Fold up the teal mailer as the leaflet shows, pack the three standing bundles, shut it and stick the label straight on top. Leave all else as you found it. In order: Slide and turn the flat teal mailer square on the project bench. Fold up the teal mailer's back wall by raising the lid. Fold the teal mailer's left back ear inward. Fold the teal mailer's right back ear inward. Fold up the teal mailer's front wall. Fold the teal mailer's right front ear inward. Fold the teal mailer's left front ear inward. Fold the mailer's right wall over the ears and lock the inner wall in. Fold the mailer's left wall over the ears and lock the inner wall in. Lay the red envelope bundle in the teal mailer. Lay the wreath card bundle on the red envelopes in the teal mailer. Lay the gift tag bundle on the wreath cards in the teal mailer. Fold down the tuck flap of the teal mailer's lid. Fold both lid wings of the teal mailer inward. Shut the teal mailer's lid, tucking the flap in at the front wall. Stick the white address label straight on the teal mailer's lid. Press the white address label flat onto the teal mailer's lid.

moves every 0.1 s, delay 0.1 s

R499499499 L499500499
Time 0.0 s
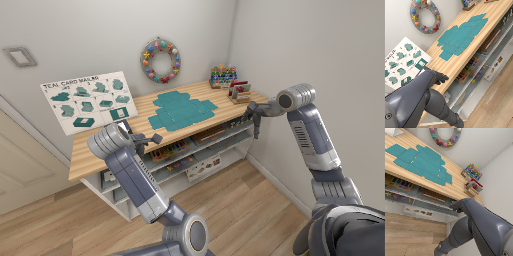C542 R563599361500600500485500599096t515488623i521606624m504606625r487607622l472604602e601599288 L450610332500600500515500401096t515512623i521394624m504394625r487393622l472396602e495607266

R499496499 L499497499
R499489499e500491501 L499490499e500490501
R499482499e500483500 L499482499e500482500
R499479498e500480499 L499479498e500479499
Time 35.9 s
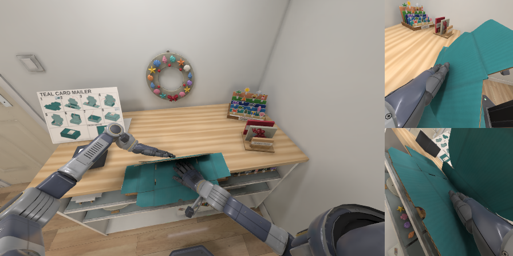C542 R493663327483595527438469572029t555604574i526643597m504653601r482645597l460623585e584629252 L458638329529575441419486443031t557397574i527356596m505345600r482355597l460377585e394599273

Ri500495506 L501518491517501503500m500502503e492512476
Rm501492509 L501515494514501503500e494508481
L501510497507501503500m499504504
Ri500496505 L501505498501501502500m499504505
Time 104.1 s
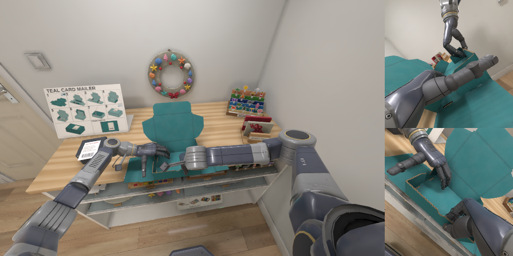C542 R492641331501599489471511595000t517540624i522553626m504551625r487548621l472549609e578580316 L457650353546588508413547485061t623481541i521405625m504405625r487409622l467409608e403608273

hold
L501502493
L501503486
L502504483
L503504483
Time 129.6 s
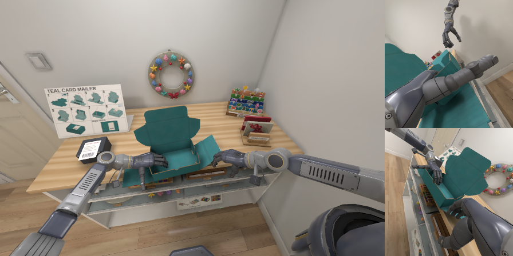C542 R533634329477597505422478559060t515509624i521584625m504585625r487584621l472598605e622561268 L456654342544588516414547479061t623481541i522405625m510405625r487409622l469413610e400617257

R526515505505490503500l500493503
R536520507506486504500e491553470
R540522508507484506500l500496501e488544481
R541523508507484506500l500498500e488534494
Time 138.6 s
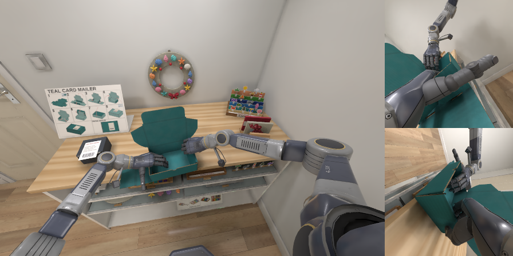C542 R498644364482580558404498473019t511534621i520569624m504567623r488569622l472571609e594579307 L456654342544588516414547479061t623481541i522405625m510405626r487409622l469413610e400617258

R501511499504501499500t504497501i501502500m500503501
Rt502496501i500502501
Rt500496501
R501501500500500499500t501498501i500499500m500498500r500498500l500497500
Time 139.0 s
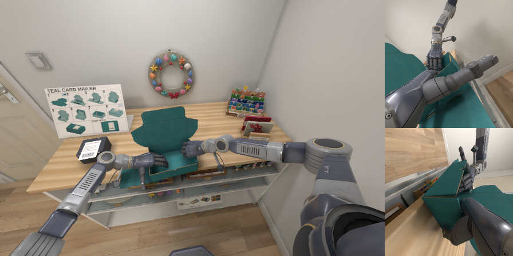C542 R498647363483578561404499474027t514530623i521573625m504570625r488568622l472571609e594579307 L456654342544588516414547479061t623481541i522405625m510405626r487409622l469413610e400617257

Rt501493501i501498500m500501501r500503500l500503500
R501501501t501494501i501497500
Rm500502501
Ri500496500
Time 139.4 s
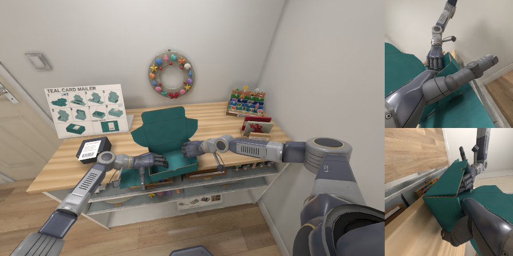C542 R498647363483578561404500474034t515524624i521573625m504571625r488571622l472573609e594579307 L456654342544588516414547479061t623481541i522405625m510405626r487409622l469413610e400617257

Rt500503500i500499500m500496500r500496500l500496500
R501500500t500505500m500494500r500494500l500494500
R502500500m500497500
R503499501t500504500i500499500m500500499r500494500l501495500
R504499501t500503500i500499500r500497500l501495500
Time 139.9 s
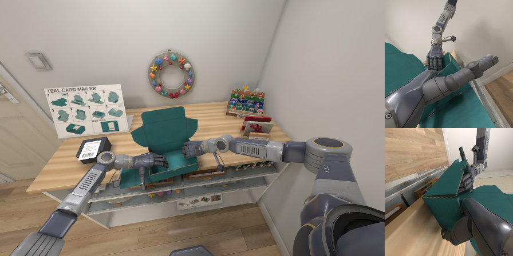C542 R498647363483578561404500474030t515527624i521574626m504570627r488566622l472568609e595579307 L456654342544588516414547479061t623481541i522405625m510405626r487409622l469413610e400617257

R504498501t500503500m500499499r500499499l500495500
R505498502t500503500r500499499l500496500
R505497502t500503500l500496500
R505497502t499503500m500498499l500496500
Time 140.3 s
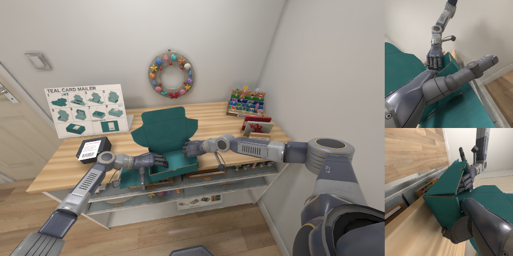C542 R499646363483578560404500473029t516531624i521576626m504572626r488568622l472563609e595579306 L456654342544588516414547479061t623481541i522405625m510404626r487409622l469413610e400617257

R504497502t499503500r500498499l500496500
R503497502t500503500l500501500
R503497502t500503500m500499499
R503497502t500503500l500501500
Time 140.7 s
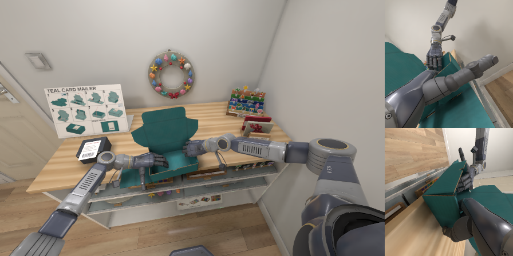C542 R499645363483578560404500473025t515534624i521576626m504572626r487568622l472560609e596578306 L456654342544588515414547479061t623481541i522405625m510404626r487409622l469413610e400616257

Rt500503500r500499500
R502498502t500503500i500497499m500499500
Rt500503500
Rt500503500i500498499
Rt500503498i499496499m500498499r500500499l500508500
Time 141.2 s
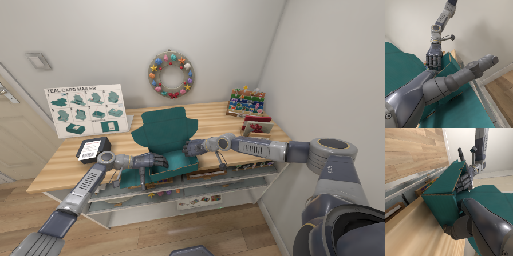C542 R500645363483578560404500473022t515538624i521576626m504573626r487568622l472562609e596578306 L456654342544588516414547479061t623481541i522405625m510404626r487409622l469413610e400616257

Rt502519492i499487498m500493498l500509500
Rt504533482i499478495m500489496r500498499
R501498500t505537478i499475494m501487496r501493498
R500496499500500500500m501487496l500499500
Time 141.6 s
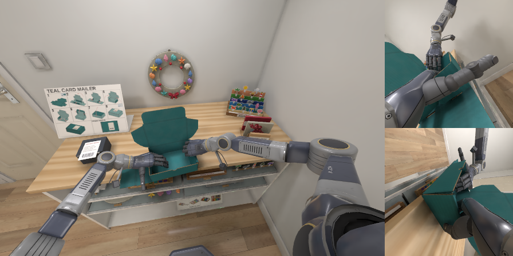C542 R500645364483578560404500473017t516542623i521575625m504572625r487569622l472570609e596578306 L456654342544588515414547479061t623481541i522405625m510404626r487409622l469413610e400616257

Rr501493498
Rt505534479m500490497l500497500
Rt504531481m500492498r500494499
Rl500497500
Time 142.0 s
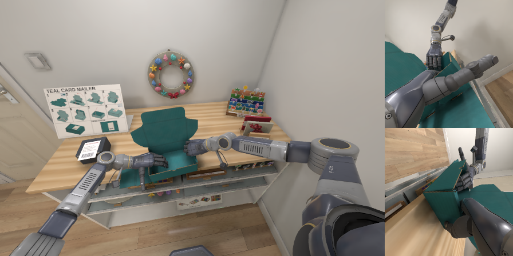C542 R500644364484578560404501473004t516546622i520565624m504565624r488565621l473567609e596578305 L456654342545588515414547479061t623481541i522405625m510405626r487409622l469413610e400617257

Rt504532480i500486495
Rt504533479i500485495m500492497r500493498l500498500
R496497498t503531481i500487496r500496499
R495501499503502500500t502524487i500491497m500495498r500497499l500501500
R492504498507502500500t501517492i500495499m500497499r500498500
R490507495507501500500t499509496i501500500m500499500r500499500e494499505
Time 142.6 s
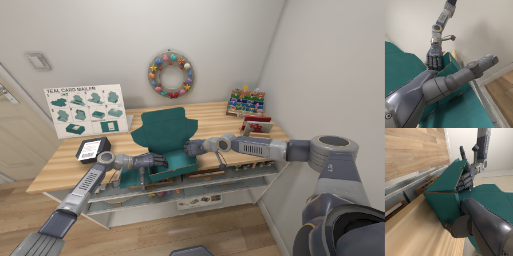C542 R500645364485576563403503475004t516546622i520565624m504565624r487565621l473566609e595576306 L456654342544588515414547479061t623481541i522405625m510405626r487409622l469413610e399617257

R489510496507502500500t499505499i501503501m500501501e499529493
R490511497510504499500t501504499i501505501m500502501r500498500e501559478
R492508498512506498500t504506499i500503501r501500500
R495507499511505499500t503507498m500502500
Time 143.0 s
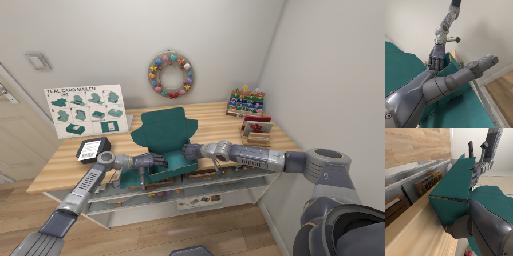C542 R498647364490567574402507480014t513539625i521568625m504566625r487564621l473567609e596586303 L456654342544588515414547479061t623481541i522405625m510405625r487409622l469413610e399617257

R496508500509502501500t502506498i499501500r500501500
R496510499508500501500m500501500
R496511499508500501500t500505499
Rt500505499i500501500
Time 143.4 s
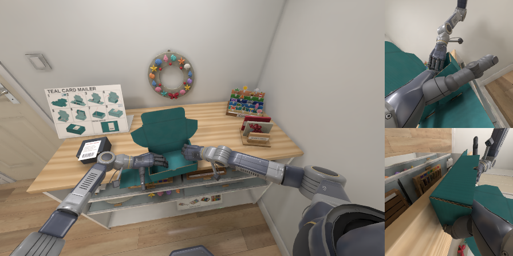C542 R498646365492560580402507484015t516538625i521569625m504568625r488565621l473567609e595599296 L456655342544588515414547479061t623481541i522405625m510405626r487409622l469413610e400617258

Rt499505499
R496512499
Rt500504498m500501500
hold
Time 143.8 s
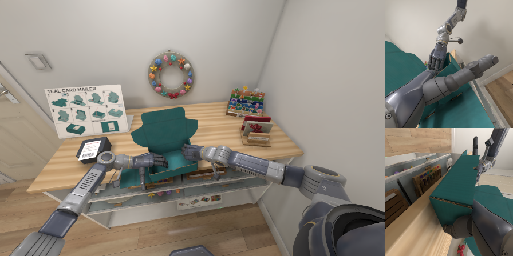C542 R498646365491560579402507484016t515538625i521570625m504568625r488565621l473567609e595598297 L456654342544588515414547479061t623481541i522405625m510405625r487409622l469413610e400617258

R497512499507500500500i500501500
R497512499t500505499
Rt500505499
Rr500501500
R497509499504499500500t500500499i500501500m500501500r500503500l500502500
R497505499501497501500t500490500i500503500m500504500r500507501l500507500
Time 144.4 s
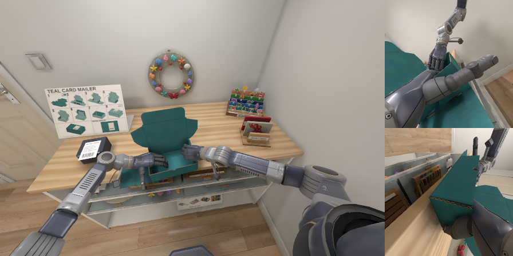C542 R498646365491561579402507483018t515537625i521571625m504569625r487565621l473567609e595598297 L456654342544588515414547479061t623481541i522405625m510405626r487409622l469413610e400617258

R497501499498496502500t500482500i500505501m500507501r500510500l500511500
R499498500493495501500t500482500r500509500
R500493500489497500500t500485499i500503500m500504500
R503488502489501498500t500492499l500502500e490454518
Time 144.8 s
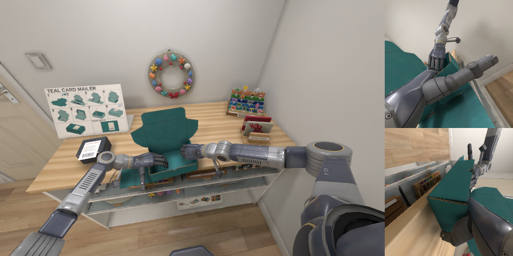C542 R497646364485569571403504476041t515520625i521576626m504575626r487576621l473578609e595581305 L456654342545588515414547479061t623481541i522405625m510405626r487409622l469413610e400617257

R503487500487501497500t500499500e501495500
R502487497485499497500e502505498
R501487496484499497500e496499503
R500487497484499496500e492496506
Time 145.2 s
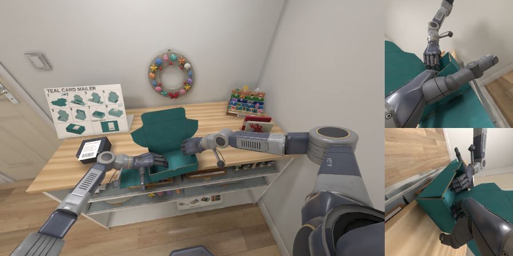C542 R498641362489583555403503475045t515516624i521577625m504576625r487577621l473579609e593570309 L456654342545588515414547479061t623481541i522405625m510405626r487409622l469413610e400616257

R500487497484499497500t500501500e492496506
R500488497484500497500
R501488498484500496500
R501488498484500496500
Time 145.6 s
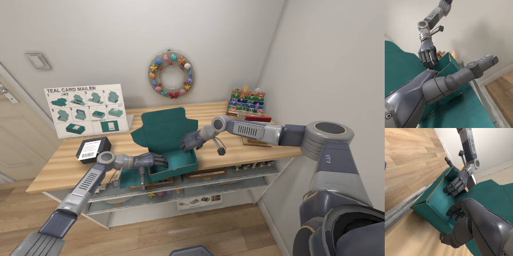C542 R499636360493594533403502474045t515517625i521577625m504576625r487577621l473579609e590568312 L456654342545588515414547479061t623481541i522405625m510404626r487409622l469413610e400617257

R501489497484500496500
R502489497484500497500
R509489499486499497500e489496506
R522490500489499497500e499493501
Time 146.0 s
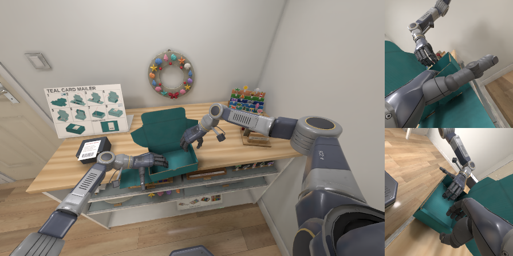C542 R500631358498600509404500473045t515517625i521577625m504576625r487577621l473579609e584567315 L456654342545588515414547479061t623481541i522405625m510404626r487409622l469413610e400617257

R523492500493500498500
hold
R503499500499500500500
R500500500
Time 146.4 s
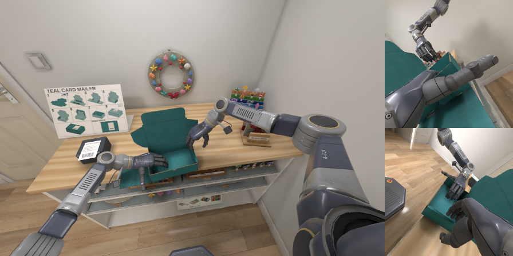C542 R507628358500600500404500473045t515517625i521577625m504576625r487577621l473579609e585565315 L456654342545588515414547479061t623481541i522405625m510405626r487409622l469413610e400617257

hold
R500503501
R500508503
R500511503500499500500
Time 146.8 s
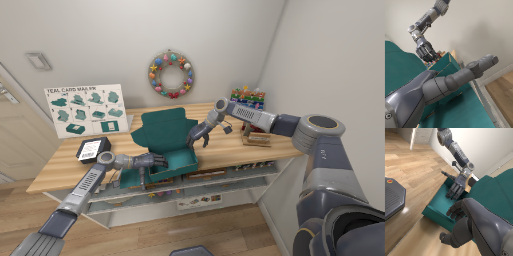C542 R507629358500600500404500473045t515517625i521577625m504576625r487577621l473579609e585565315 L456654342545588515414547479061t623481541i522405625m510404626r487409622l469413610e400617257

R500510501
R500508500
R501509500
R502511500m500501502
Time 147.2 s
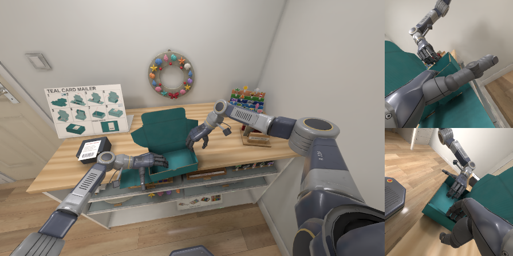C542 R506632359499600500404499472044t515517625i521576625m504575624r487577621l473579609e584568316 L456654342545588515414547479061t623481541i522405625m510404626r487409622l469413610e400617257

R502513500m500502503
R503514501
Rm499504504
R503510501m499505504
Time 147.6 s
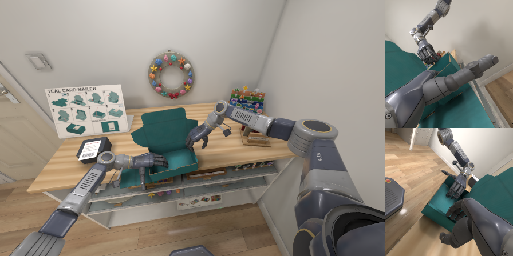C542 R506632359497600500404497472042t515517625i521575625m504573623r487577621l473579609e584569316 L456655343545588515414547479061t623481541i522405625m510404626r487409622l469413610e400617258

R503504501i501502501m499506505e500494500
R503496501i501503501m499507505e501489500
R502488500e501488500
R500486500i500499500
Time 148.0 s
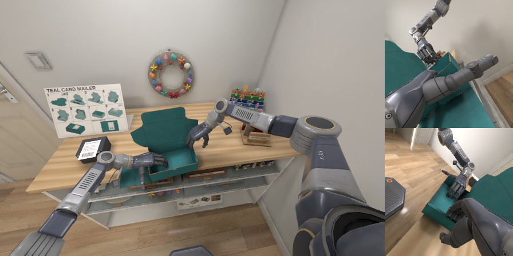C542 R507630359499600500404499472046t515517625i522577626m504579627r487577621l473579609e584566316 L456654342545588515414547479061t623481541i522405625m510404626r487409622l469413610e400616257

R500491499m500498498
Rm501497498
Rm501497498
hold
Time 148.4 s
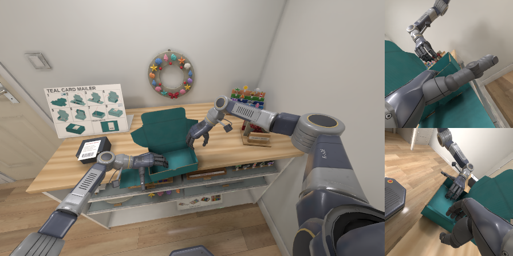C542 R507627359500600500404500472045t515517625i522576626m504578626r487577621l473579609e584564316 L456654342545588515414547479061t623481541i522405625m510404626r487409622l469413610e400617257

Le497495504
Le491489505
Le488485507
Le487483508
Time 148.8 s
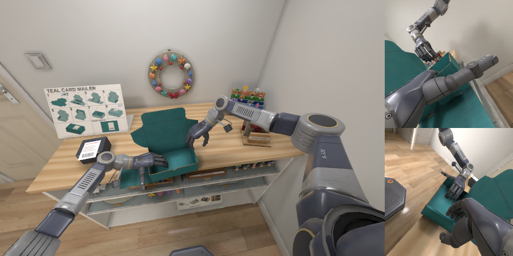C542 R507627358500600500404500472044t515517625i522576626m504577626r487577621l473579609e584564316 L456654342545588515414547479061t623481541i522405625m510404626r487409622l469413610e398615257

Le489484508
hold
hold
hold
